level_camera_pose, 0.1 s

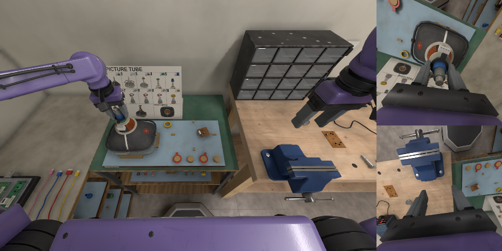R 344 304 233, 0 100 0, -100 0 -5, 60. L -285 426 363, 0 100 0, -98 0 -18, 43. Base. Camera 1402, 0 81 58, 100 0 0
R586576308500600500400500495060 L429607341500600500402500482043 B500500500

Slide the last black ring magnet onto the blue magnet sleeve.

L429607340500600500402500482057
